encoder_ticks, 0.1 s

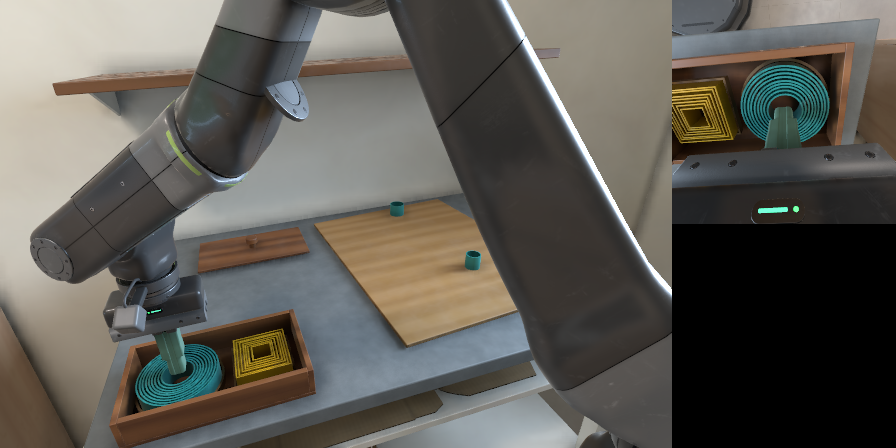R joints -58 43 78 0 59 58, 402 425 52, 0 -1 -100, -1 100 -1, 0. Torso joints 437. Base. Camera -43 304 437, 88 -23 -42, -28 -96 -5
1387,2540,2934,2045,2718,2702,0,437,0,0,2048

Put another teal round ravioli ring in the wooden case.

1415,2519,2936,2045,2739,2674,0,437,0,0,2048
